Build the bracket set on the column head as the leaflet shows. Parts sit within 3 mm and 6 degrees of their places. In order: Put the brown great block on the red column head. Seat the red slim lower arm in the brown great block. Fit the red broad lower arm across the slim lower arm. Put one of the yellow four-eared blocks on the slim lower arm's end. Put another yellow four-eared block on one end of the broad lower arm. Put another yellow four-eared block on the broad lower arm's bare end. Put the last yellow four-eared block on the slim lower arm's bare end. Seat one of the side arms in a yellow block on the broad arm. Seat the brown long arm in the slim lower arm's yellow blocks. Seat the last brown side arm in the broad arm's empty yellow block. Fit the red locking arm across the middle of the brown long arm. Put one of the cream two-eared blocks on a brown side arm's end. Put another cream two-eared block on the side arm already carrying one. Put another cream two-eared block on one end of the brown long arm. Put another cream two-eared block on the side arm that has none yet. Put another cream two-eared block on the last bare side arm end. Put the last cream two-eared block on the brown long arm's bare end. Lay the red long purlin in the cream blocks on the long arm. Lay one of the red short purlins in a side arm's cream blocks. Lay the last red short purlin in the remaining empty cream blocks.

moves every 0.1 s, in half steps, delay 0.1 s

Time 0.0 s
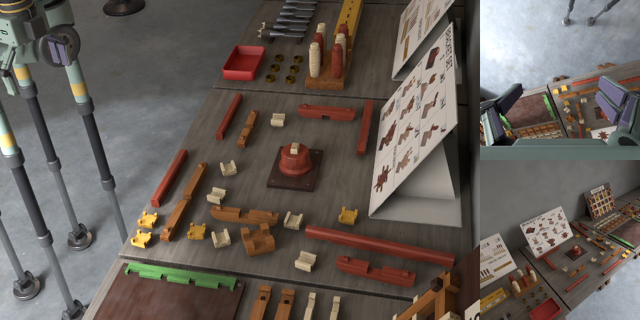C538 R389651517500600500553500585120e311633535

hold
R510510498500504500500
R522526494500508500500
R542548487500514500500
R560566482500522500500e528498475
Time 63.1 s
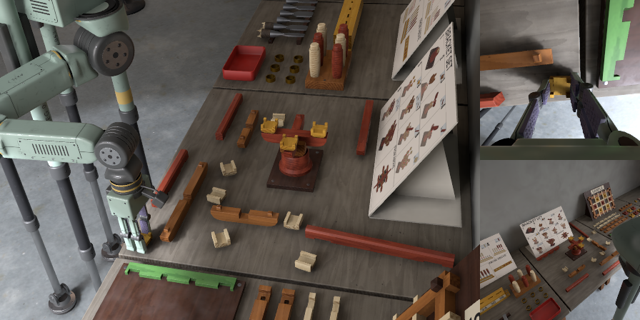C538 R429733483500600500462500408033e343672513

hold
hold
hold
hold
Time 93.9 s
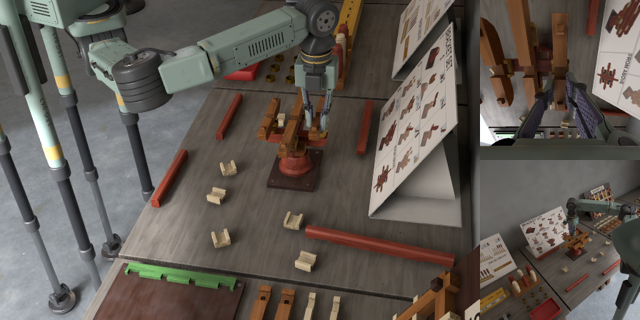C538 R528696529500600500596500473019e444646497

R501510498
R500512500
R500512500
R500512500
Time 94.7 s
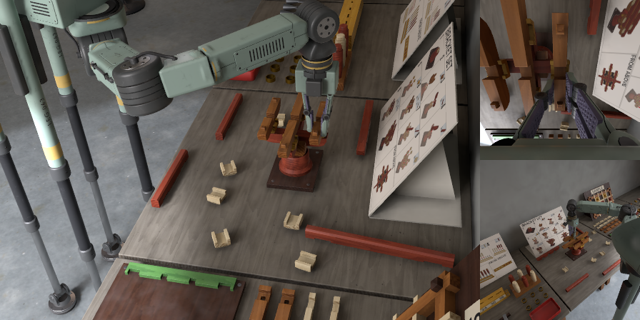C538 R528699528500600500596500473019e444648496

hold
hold
hold
R500496500
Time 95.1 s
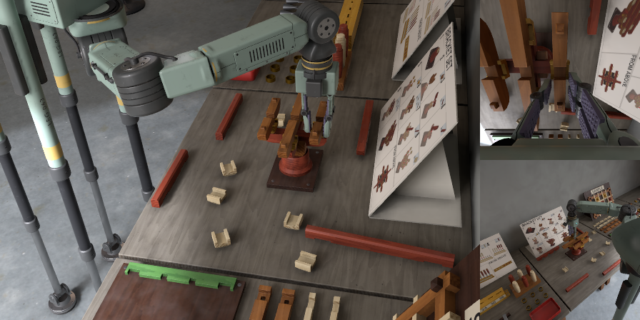C538 R528699528500600500596500473030e444648496

R500478500
R503460503
R521454517
R544464534500498500503
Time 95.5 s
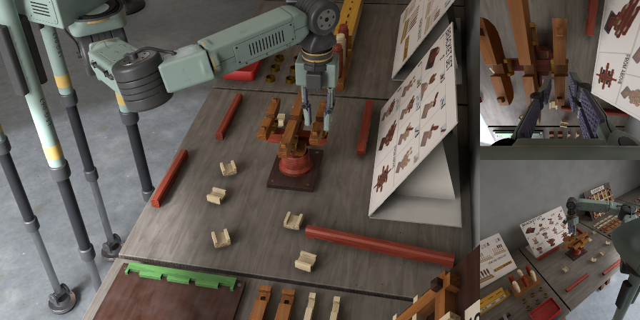C538 R529694529500600500596500473030e445646497

R568490550
R578520557
R580550558
R570570551
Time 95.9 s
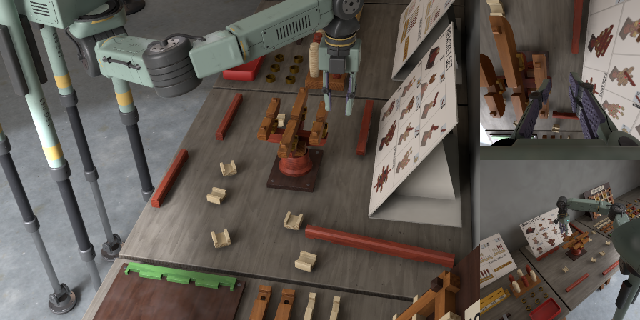C538 R543693540500600500597500474033e458644505

R558586544
R548590535
R534584523
R520574515
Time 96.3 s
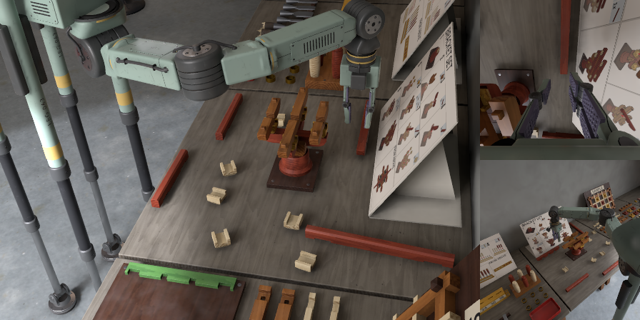C538 R555713549500600500597500474033e472655514

R510560508
R505546504
R502526501
hold
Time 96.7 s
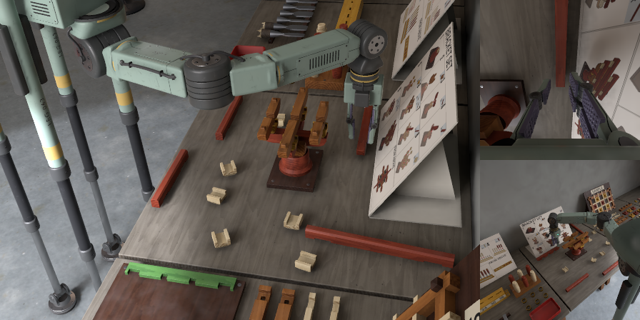C538 R557722550500600500597500474033e473659515

R500500500500500500500
hold
R500502500
R501512498
R499524497
R498532499
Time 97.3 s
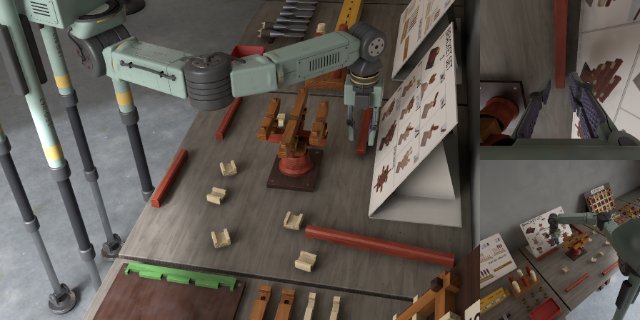C538 R557724550500600500597500474033e473661515

R500532500
R500526500
R500520500
R500510500
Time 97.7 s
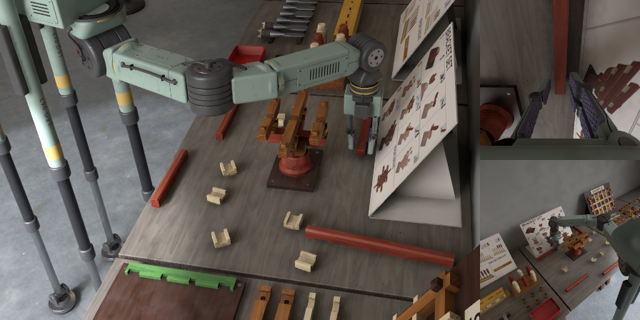C538 R557730550500600500597500474033e474663515

hold
R500500500
R500500500500500500467
hold
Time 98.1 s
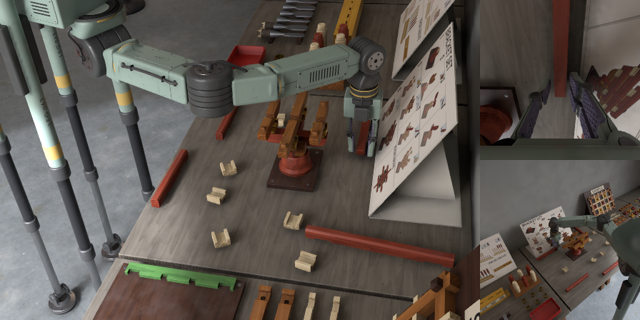C538 R557731550500600500597500474032e474664515

hold
hold
hold
hold
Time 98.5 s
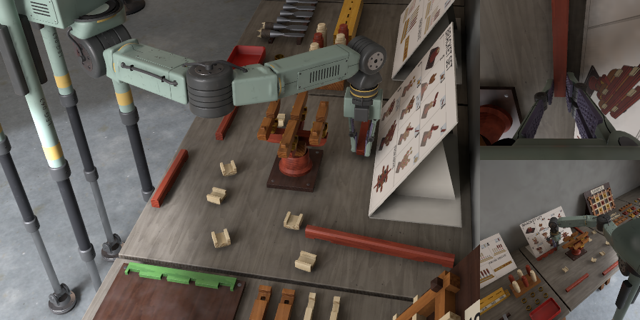C538 R557731550500600500597500474020e474664515

hold
hold
hold
hold
R499482497500498500500
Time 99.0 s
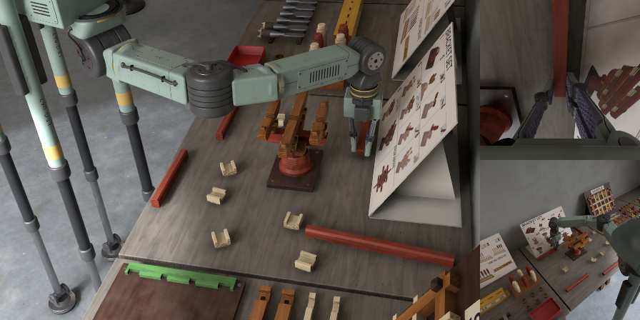C538 R557731550500600500597500474019e474664515

R497464497500492500500
R492444492500482500500
R488434488500470500500
R485426485502464501500
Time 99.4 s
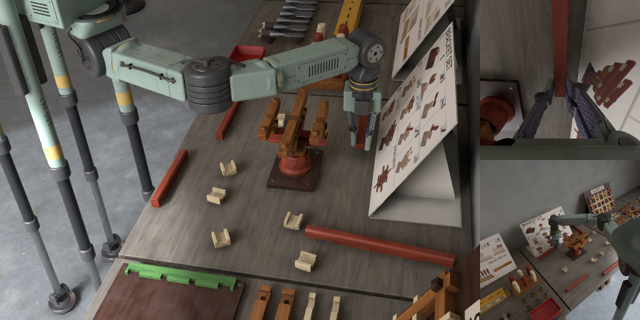C538 R556723548500600500599500484019e472658513

R485428485502462501500
R485428485500462500500
R485428485500462500500
R484428487501462503500
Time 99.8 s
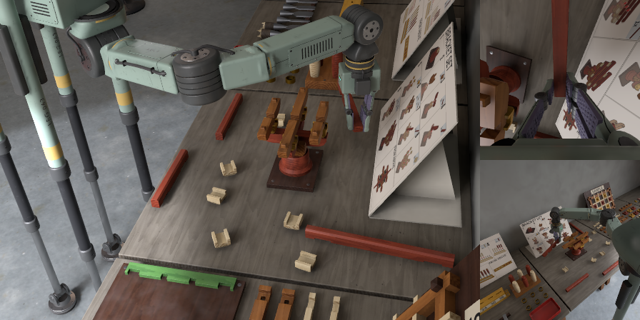C538 R552707545501600500599499512019e468651511

R483428484499460502500
R485436485500462500500
R485442485500462500500
R485456485502462501500
